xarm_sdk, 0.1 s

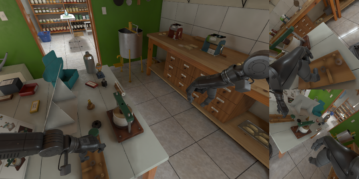R 419 -299 314, 1 0 -100, 71 70 1, 29, tips 15 25 125, 24 69 126, 6 69 125, -10 40 66, -21 39 59. L 362 152 61, 0 1 -100, -46 89 1, 23, tips 16 -20 106, 17 -72 107, 6 -44 74, -10 -41 66, -21 -39 59. Base. Camera 80 -10 665, 78 -8 -62, -10 -99 0
right.set_servo_cartesian([419.2, -299.2, 314.2, 179.7, 0.3, 134.7])
right.set_gripper_position(258)
right.move_thumb(14.9, 24.8, 124.8)
right.move_index(24.0, 68.6, 125.7)
right.move_middle(6.3, 69.2, 125.0)
right.move_ring(-9.6, 40.2, 65.6)
right.move_little(-21.5, 39.3, 59.3)
left.set_servo_cartesian([362.1, 152.3, 61.4, 179.6, -0.1, -152.7])
left.set_gripper_position(207)
left.move_thumb(16.0, -19.6, 106.0)
left.move_index(16.6, -72.5, 107.2)
left.move_middle(6.1, -43.6, 73.8)
left.move_ring(-9.7, -40.7, 65.7)
left.move_little(-21.2, -38.9, 59.2)
base.move(0.0, 0.0, 0.0)

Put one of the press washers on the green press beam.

right.set_servo_cartesian([419.2, -299.3, 314.1, 179.7, 0.2, 134.7])
right.move_thumb(14.7, 24.8, 124.8)
right.move_middle(6.3, 69.3, 124.9)
right.move_little(-21.3, 39.3, 59.4)
left.set_servo_cartesian([356.5, 160.4, 54.6, 179.6, -0.1, -158.2])
left.set_gripper_position(191)
left.move_thumb(16.0, -21.6, 106.0)
left.move_index(16.6, -69.5, 107.2)
left.move_middle(6.1, -43.6, 72.8)
left.move_ring(-9.8, -40.8, 64.9)
left.move_little(-21.2, -38.9, 58.2)
base.move(-0.1, 0.1, 0.0)
